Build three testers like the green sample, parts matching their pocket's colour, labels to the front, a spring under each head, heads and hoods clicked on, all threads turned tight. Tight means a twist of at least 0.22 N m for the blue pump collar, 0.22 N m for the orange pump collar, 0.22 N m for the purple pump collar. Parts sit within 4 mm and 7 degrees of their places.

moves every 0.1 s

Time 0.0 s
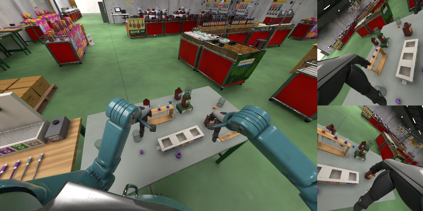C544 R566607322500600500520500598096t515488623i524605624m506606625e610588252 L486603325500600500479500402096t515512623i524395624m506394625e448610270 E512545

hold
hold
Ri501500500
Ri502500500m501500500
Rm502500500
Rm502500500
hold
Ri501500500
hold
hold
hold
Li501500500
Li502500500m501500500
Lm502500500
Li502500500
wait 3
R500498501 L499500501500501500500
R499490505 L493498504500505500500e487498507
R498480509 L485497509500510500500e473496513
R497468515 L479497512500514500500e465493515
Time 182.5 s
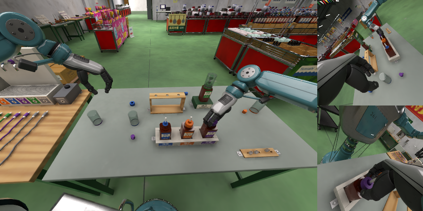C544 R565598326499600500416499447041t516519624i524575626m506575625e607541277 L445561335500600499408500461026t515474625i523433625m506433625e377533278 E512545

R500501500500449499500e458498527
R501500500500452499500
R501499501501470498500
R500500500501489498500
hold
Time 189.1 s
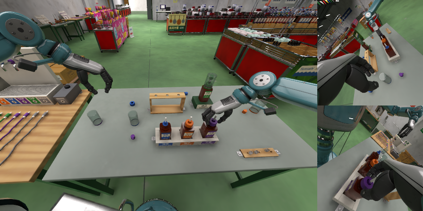C544 R565598326500600500400500492041t515519624i524574625m507575625e619538266 L445561335500600499408500461026t515474625i523433625m506433625e377533278 E512545

R499501500500449499500e465506535
R500500499500449499500
R500500500500449499500
R500501500500448499500e457499528
R500500500500452499500
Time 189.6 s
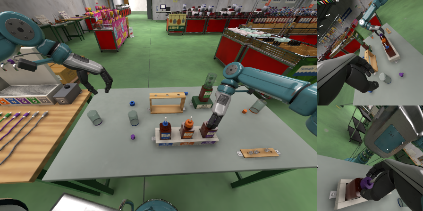C544 R565598326499600500449499414041t515519624i524574625m507575625e598541283 L445561335500600499408500461026t515474625i523433625m506433625e377533278 E512545

R501499501500470499500
R501500501501489499500
hold
R501500500t500503500i500497500m500497500
R500500500500500499500t500505500i500495500m500495500
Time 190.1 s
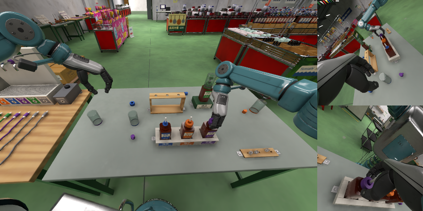C544 R565598326500600500465500406038t515520624i524573625m507573625e593540286 L445561335500600499408500461026t515474625i523433625m506433625e377533278 E512545

Rm500495500
Rt500504500i500495500m500495500
Rt500499500i500498500m500495500
Ri499500500m500499500
Rt500506499i499498499m500498499
Rt501514497i499495499m500496498
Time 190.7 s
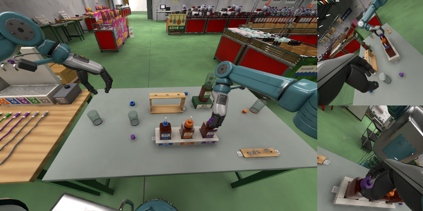C544 R565598326500600500465500406032t515522624i524569625m507568625e592540286 L445561335500600499408500461026t515474625i523433625m506433625e377533278 E512545

R500500500500503500500t501510498i500496499m500497498
R500500500500521500500t501509498i500495499m500496498
R501500500500541500500t501509498i499494499e530499483
R501500500500550500500t501510498m499495499
R501500500500552500500
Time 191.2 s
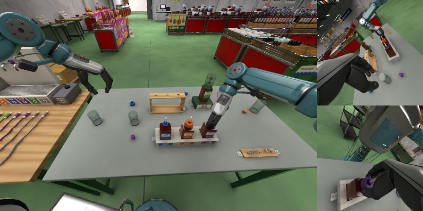C544 R565599326501600500431501427030t515524624i524569625m507569625e603540280 L445561335500600499408500461026t515474625i523433625m506433625e377533278 E512545

R500500500500552501500t502512498i499494499m500494499e542497466
R500500500501552501500t502514497i499493498m500494498
R501500500501550500500i499492498
R501500500500547501500m500493498e526488468
R500500500500540501500
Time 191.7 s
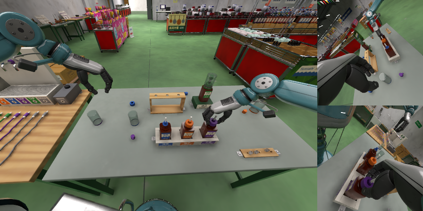C544 R565598326501600500402501521029t515525624i524568625m506568625e621537263 L445561335500600499408500461026t515474625i523433625m506433625e377534278 E512545

R500500500501532500500
R500500500501528500500
R500500500500528500500t502509498i499495499m499496498
R500500500500528500500e501481494
R500500499500528500500
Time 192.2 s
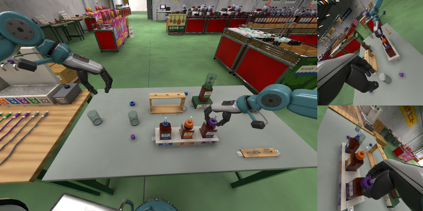C544 R565599326501600500428501570029t515524624i524569625m506568625e625529256 L445561335500600499408500461026t515474625i523433625m506433625e377533278 E512545

R500501499500528501500m500496499
R500501500500528501500
R500500500500528500500
R500500500500528500500t502511498i500494499m500495499
R500500501500528500500t502510498e495503509
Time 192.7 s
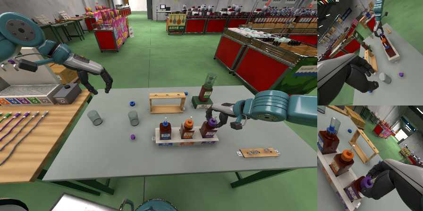C544 R565599326500600500472500596029t515524624i524569625m506568625e624527257 L445561335500600499408500461026t515474625i523433625m506433625e377534278 E512545

R500500501500529500500i499495499m500496499
R500500501500532500500e488500517
R500500500500536500500
R500501500500542500500e477500528
R500500500501545500500
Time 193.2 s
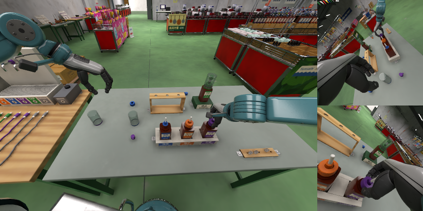C544 R565599326500600500535500594029t515524624i523569625m506568625e617527267 L445561335500600499408500461026t515474625i523433625m506433625e377534278 E512545

R500500500501530500500t501511497i500494498m500495498
R500500500500511500500t502513497i499493498m500494498
Rt502511498i499494499m500495498
Rt502509498i499495499m500496498
hold
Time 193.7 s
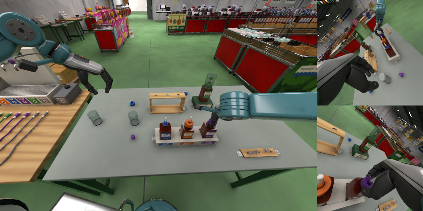C544 R565599326500600500558500581029t515524624i523569625m507568625e612528272 L445561335500600499408500461026t515474625i523433625m506433625e377534278 E512545

hold
Rt501507499i500496499m500497499
R500500500500499500500t500503500i500499500m500499500
R500500500500498500500t500499500i500501500m500501500
R500500500500495500500t500499500i500502500m500502500
R500500500500478500500t500498500i500502500m500502500e513497486
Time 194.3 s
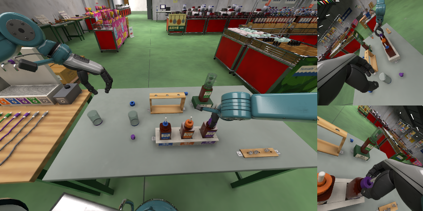C544 R565599326500600500551500586033t515522624i524570625m507570625e613528271 L445561335500600499408500461026t515474625i523433625m506433625e377534278 E512545

R500500500500460500500t500498500i500502500m500502500
R501500500500457500500t500497500i500503500m500503500
R501500500500463500500e517498477
R500499500500468500500i500502500m500503500
R500500500500471500500
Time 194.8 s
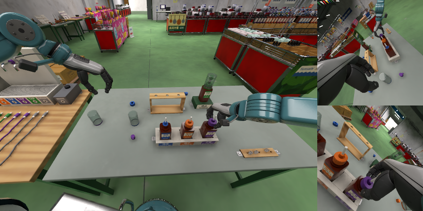C544 R565599326501600500484500599039t515520624i524574625m507574625e623527259 L445561335500600499408500461026t515474625i523433625m506433625e377534278 E512545

R501501500500473500500i500501500
R500500500500473500500
R500500500500473500500
R500500500500473500500
R501500500500472500500
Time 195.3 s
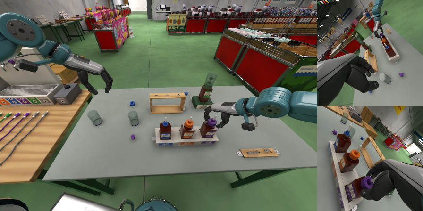C544 R565599326501600500439500579040t515519624i524575625m507575625e625526256 L445561335500600499408500461026t515474625i523433625m506433625e377534278 E512545

R500500500500472500500
R500500500500472500500
R500501500499472500500
R499500500500472500500
R499500499500471500500e493511512
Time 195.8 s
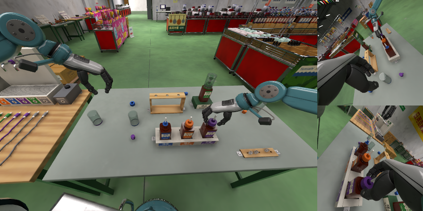C544 R565599326500600500410500543040t515519624i524575625m507575625e624534259 L445561335500600499408500461026t515474625i523433625m506433625e377534278 E512545

R500500499500464500500
R500500500500455500500
R500501501500450500500e470509534
R500500501500449499500
R499500500500449499500
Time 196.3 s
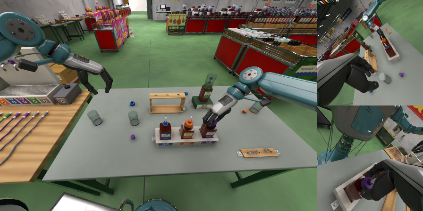C544 R565599326500600500411500455040t515519624i524575625m507575625e611539274 L445561335500600499408500461026t515474625i523433625m506433625e377534278 E512545

R500501500500449499500e459502530
R500501500500448499500
R501499500500452499500
R501500500500470499500
R501500501501489498500
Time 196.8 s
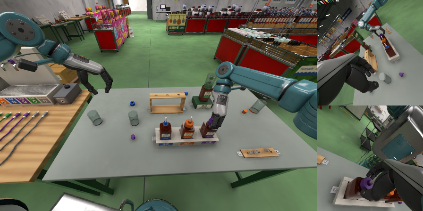C544 R565599326499600500465499406040t515519624i524575625m507575625e593540286 L445561335500600499408500461026t515474625i523433625m506433625e377533278 E512545

hold
R500500500500500499500t500503500i500497500m500497500
Rt500505500i500495500m500495500
Ri500495500
Rt500504500i500495500m500495500
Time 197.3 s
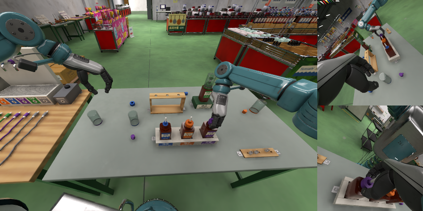C544 R565599326500600500465500406032t515523624i524570625m507571625e592540286 L445561335500600499408500461026t515474625i523433625m506433625e377534278 E512545

Rt500499500i500495500m500498500
Ri500495500m499500500
Rt500504499i500499499m500499499
Rt501512498i499498499m500496499
Rt501514498i499497499m500494499
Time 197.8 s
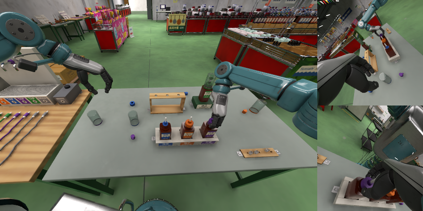C544 R565599326500600500465500406030t515524624i524568625m507569625e592540286 L445561335500600499408500461026t515474625i523433625m506433625e377534278 E512545

Rt501510498m500495499
R500500500500503500500t501510498i499494499m499494498e502496498
R500500500500521500500e514497493
R500500500501541500500
R501501500501550501500t501512497m500494498
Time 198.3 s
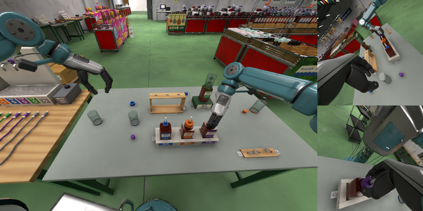C544 R565599326501600501431501427029t515525624i524568625m506569625e599539283 L445561335500600499408500461026t515474625i523433625m506433625e377534278 E512545

R501501500500552501500t501513497i499493498m500493498e542498471
R500500500500552501500t501515496
R500500501500552500500i499492498
R501500501501550500500i499493498e531490466
R500500500501547501500
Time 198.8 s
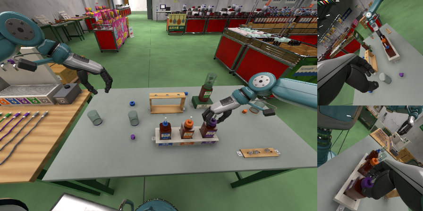C544 R565599326501600500401501513028t514525624i524567625m506569625e619537266 L445561335500600499408500461026t515474625i523433625m506433625e377534278 E512545

R500500500501539501500
R500500500500532501500e510485484
R500500500500528500500
R500500500500528500500
R500501500500528500500
